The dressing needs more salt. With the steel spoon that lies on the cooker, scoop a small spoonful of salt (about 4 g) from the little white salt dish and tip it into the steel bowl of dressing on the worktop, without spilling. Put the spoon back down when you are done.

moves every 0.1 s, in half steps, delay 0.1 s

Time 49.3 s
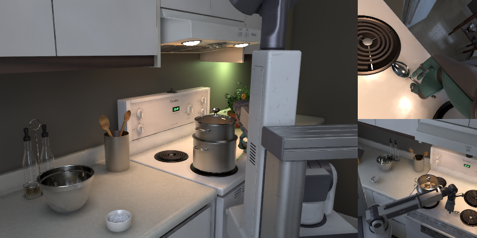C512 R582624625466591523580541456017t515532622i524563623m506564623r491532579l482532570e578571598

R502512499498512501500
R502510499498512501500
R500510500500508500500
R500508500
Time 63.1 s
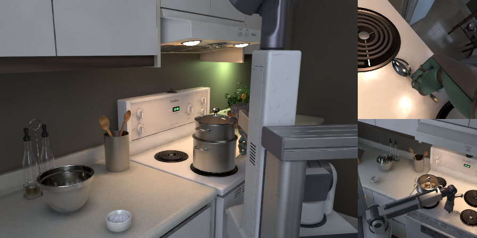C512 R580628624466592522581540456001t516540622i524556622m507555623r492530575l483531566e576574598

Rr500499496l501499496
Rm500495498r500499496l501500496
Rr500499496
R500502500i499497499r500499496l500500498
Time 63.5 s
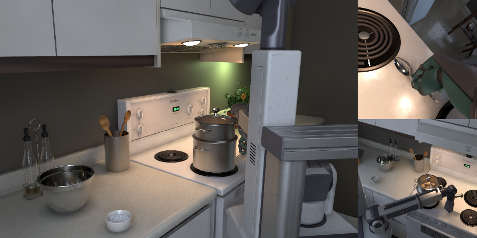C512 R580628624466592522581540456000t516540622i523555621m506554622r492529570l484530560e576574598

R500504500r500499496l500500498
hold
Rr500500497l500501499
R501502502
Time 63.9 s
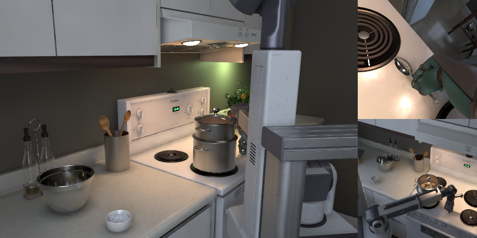C512 R580628624466592522581540456000t516540622i523555621m506554622r492528567l483530558e576575598

hold
Rt500511495r500501497l501500500
R501498502
R501492502
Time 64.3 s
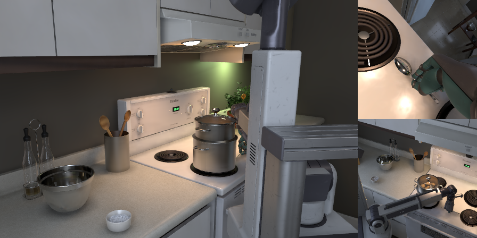C512 R580628624466592522581540456000t515541621i523555621m506554622r492529565l483531557e576574598

R501484502
R501480502
R501486502
hold
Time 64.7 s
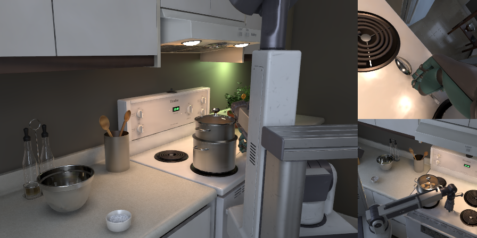C512 R580624624466592522581540456000t515541621i523556621m506554622r492529565l483531557e576572598

hold
hold
Rt500509497i500495499
hold
hold
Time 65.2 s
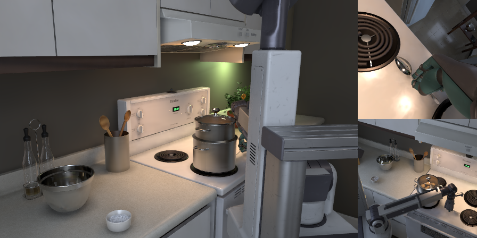C512 R580624624466592522581540456000t515541621i524555621m506554622r492529565l483531557e576572598

hold
hold
hold
Rt500511495i499498499
hold
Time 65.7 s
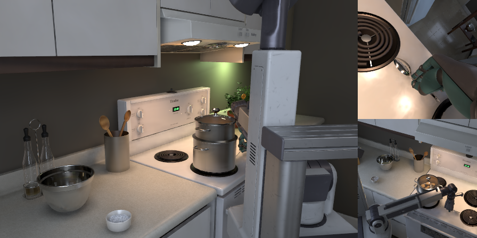C512 R580624624466592522581540456000t515540622i524554621m506554622r492529565l483531557e576572598

hold
hold
Rt500509496i499496499
hold
R501496502
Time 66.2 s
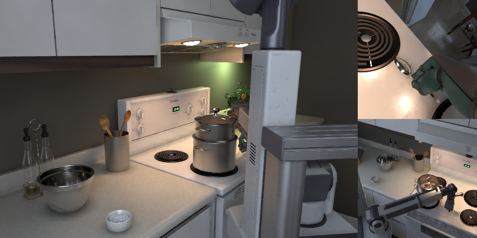C512 R580624624466592522581540456000t515540621i523555621m506554622r492529565l483531557e576572598

R500488503501500502500
R494476509504504505500
R488464517506510508500
R476456525508516514500
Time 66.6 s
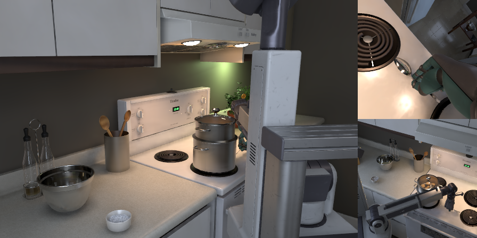C512 R579621625465590524579543455000t515540621i523555621m506554622r492529565l483531557e576567599

R465450534510522520500
R452440543512528526500
R440434547514532532500
R426426545514534535500
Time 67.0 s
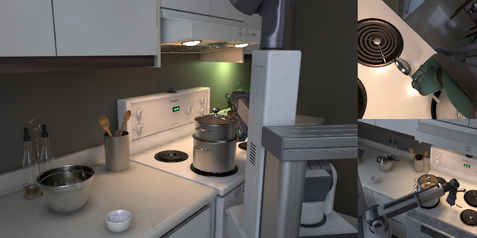C512 R570609633457582538562557447000t515540621i523555621m506554622r492529565l483531557e574557604

R416424538509532536500
R410422527505524536500
R406422515502518533500
R406426501502510529500
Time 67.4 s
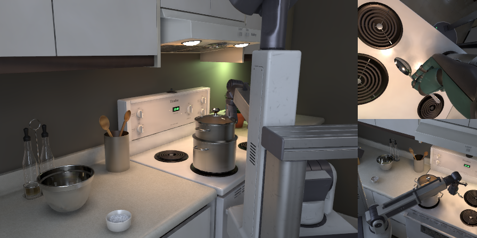C512 R552592641448568552534572440000t515540621i523555621m506554622r492529565l483531557e568544606

R399430485499502526500
R398436474497496522500
R397440462496492518500
R400448450496488515500
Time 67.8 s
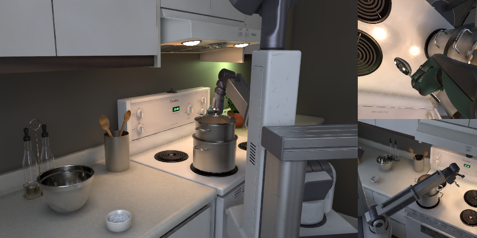C512 R530578637439559552521576438000t515540621i523555621m506554622r492529565l483531557e556534603

R403456440496484515500
R406464431495480514500
R410472423496480511500
R414478415494478509500
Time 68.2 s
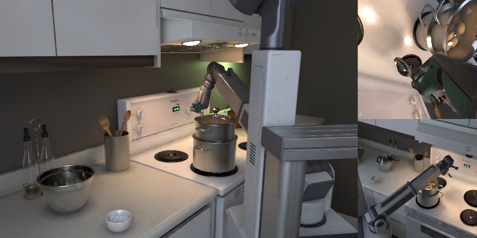C512 R509569623428555543521576438000t515540621i523555621m506554622r492529565l483531557e543529594

R419486408494476509500
R427494405493476508500
R431500401493476508500
R436506398492474509500
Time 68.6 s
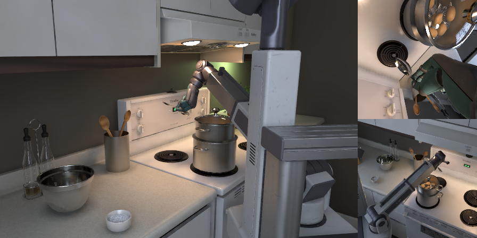C512 R492566603420552529527574439000t515540621i523555621m506554622r492529565l483531557e531529582

R441510394492474509500
R444512392493474508500
R449516391492472506500
R455518389490472507500
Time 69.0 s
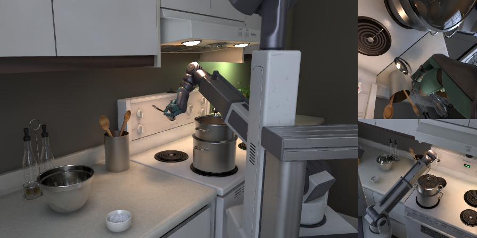C512 R479568580413549511534573441000t515540621i523555621m506554622r492529565l483531557e522533568

R457520389490472507500t499509496i500497499
R461520387490472507500
R462522386490470507500
R466522384490470510500
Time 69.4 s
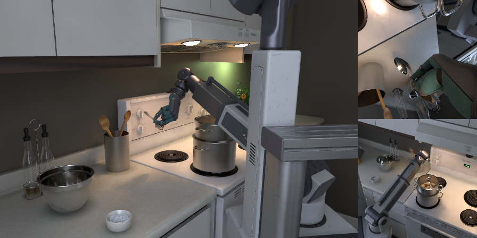C512 R469572555411545491542571443000t515540621i524555621m506554622r492529565l483531557e515539554

R468522384490468510500
R471522384489468508500
R474522385489468508500
R479522381487468510500
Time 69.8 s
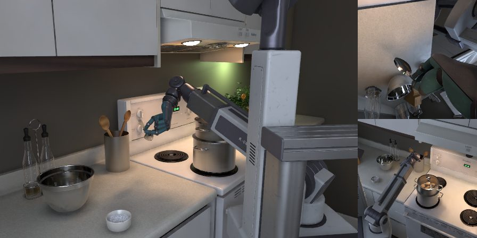C512 R462576529413538469549570448000t515540621i524555621m506554622r492529565l483531557e508546540

R482522382487468510500
R484522382487470510500
R488522380484468509500
R492522382484468509500
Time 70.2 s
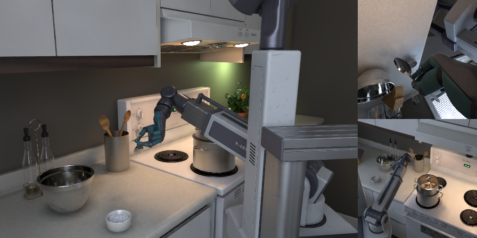C512 R458581503420528447555569453000t515540621i524555621m506554622r492529565l483531557e502554525

R493522380484468509500
R498524380484468509500
R500526383483468510500
R505530389482470509500
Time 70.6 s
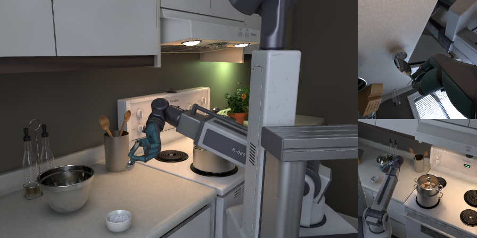C512 R457585476433517428561568459000t515540621i524555621m506554622r492529565l483531557e496563510

R506534401483474508500
R506538418486480505500
R507540440491486504500
R506538465494490502500
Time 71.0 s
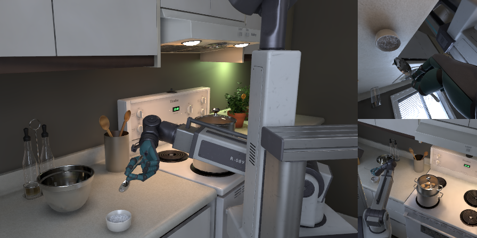C512 R458592456445505416564566462000t515540621i524555621m506554622r492529565l483531557e493574499

R506530485t500509497m499495497
R504518495
R503508500
hold
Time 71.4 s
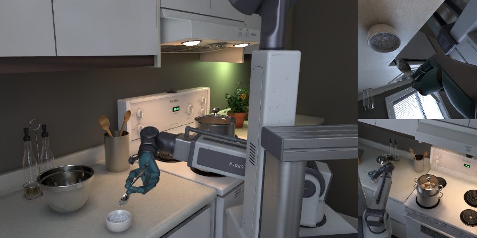C512 R459598452448503415565566463000t515540622i524555621m505553622r492529565l483531557e493578497

hold
hold
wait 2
R502496503m500496499
hold
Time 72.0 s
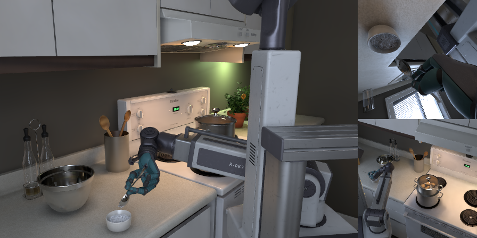C512 R459598452448503415565566463000t515540622i524555621m505554622r492529565l483531557e493578497

hold
hold
R501502504
R501508504
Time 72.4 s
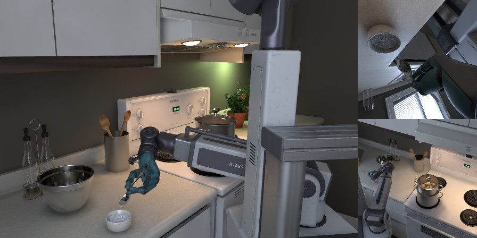C512 R459598452448503415565566463000t515540622i524555621m505554623r492529565l483531557e493578497

R499516506
R499522506500498500500
R499526506
R499526506502500499500
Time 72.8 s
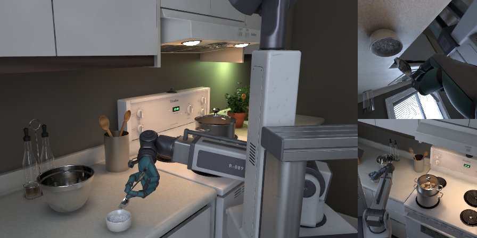C512 R459602453449503414566566463000t515540622i524555621m505554623r492529565l483531557e492582498

R501520504
R501512502
R501504502
hold
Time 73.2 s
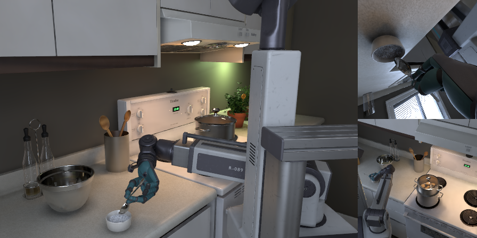C512 R458606453448504414566566464000t515540622i524555621m505554623r492529565l483531557e492584498

hold
R503504500
R503512500
R504518499
R506520501
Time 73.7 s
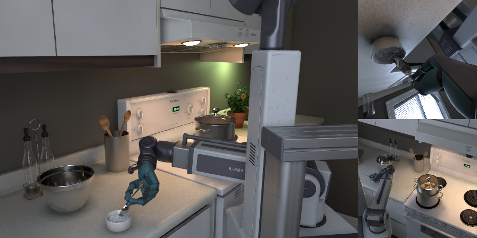C512 R459608453448504414566566464000t515540622i524555621m505554623r492529565l483531557e492586498

R504520502500498500500
R499518506501496502500
R499516508502492503500
R498516511504492505500
